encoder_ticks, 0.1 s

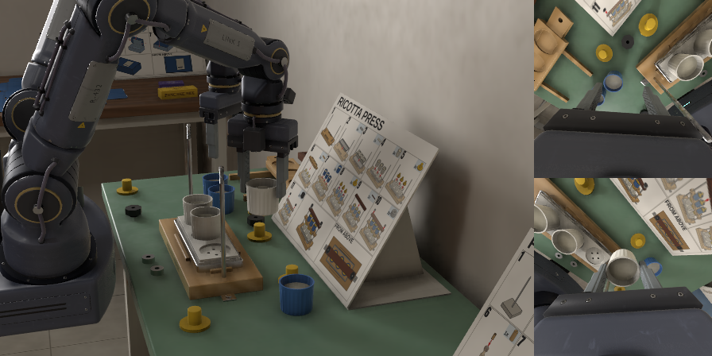R joints 7 21 25 104 -31 67 -19, 426 -178 174, 0 0 -100, 77 -64 0, 57. L joints -9 25 10 102 -26 62 -17, 436 133 156, 0 -1 -100, -77 -64 0, 74. Torso joints 479. Base. Camera 61 -1455 645, 26 91 -32, 96 -28 0
2133,2283,2329,3229,1700,2807,1831,57,1942,2334,2162,3214,1748,2751,1854,74,479,0,0,2048

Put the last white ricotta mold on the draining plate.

2094,2269,2338,3307,1700,2764,1909,51,1976,2330,2146,3255,1734,2702,1831,74,479,0,0,2048
